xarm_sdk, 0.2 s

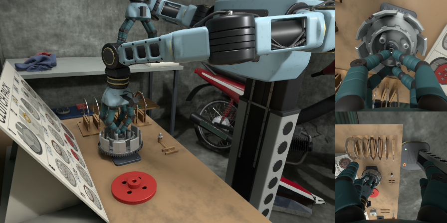R 347 -252 300, 0 0 -100, -100 0 0, 112, tips 19 -66 131, 19 66 131, -19 66 131, -19 -66 131. L 489 -73 71, 2 -7 -100, 97 24 0, 1, tips 19 9 130, 19 -9 130, -19 -9 131, -19 10 131. Base. Camera 689 562 391, -47 -80 -37, -87 49 6
right.set_servo_cartesian([347.4, -251.8, 300.0, -180.0, 0.2, -89.9])
right.set_gripper_position(850)
right.move_thumb(18.6, -66.0, 131.1)
right.move_index(18.6, 65.9, 131.1)
right.move_middle(-18.6, 65.9, 131.1)
right.move_ring(-18.6, -65.9, 131.1)
left.set_servo_cartesian([489.1, -73.1, 71.0, 179.8, 4.1, 103.9])
left.set_gripper_position(11)
left.move_thumb(19.1, 8.7, 130.5)
left.move_index(18.6, -8.9, 130.4)
left.move_middle(-18.6, -9.3, 131.3)
left.move_ring(-18.6, 9.6, 131.3)
base.move(0.0, 0.0, 0.0)

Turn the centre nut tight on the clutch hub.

right.set_servo_cartesian([348.5, -251.9, 299.9, -180.0, 0.2, -90.0])
right.move_thumb(18.6, -65.8, 131.2)
right.move_index(18.6, 65.7, 131.2)
right.move_middle(-18.6, 65.7, 131.2)
right.move_ring(-18.6, -65.7, 131.2)
left.set_servo_cartesian([476.3, -71.4, 64.4, 180.1, 4.5, 63.9])
left.set_gripper_position(33)
left.move_thumb(18.5, 9.7, 131.1)
left.move_index(18.6, -10.9, 132.4)
left.move_middle(-18.6, -10.0, 130.6)
left.move_ring(-18.6, 9.6, 130.9)
base.move(0.1, -0.1, 0.0)
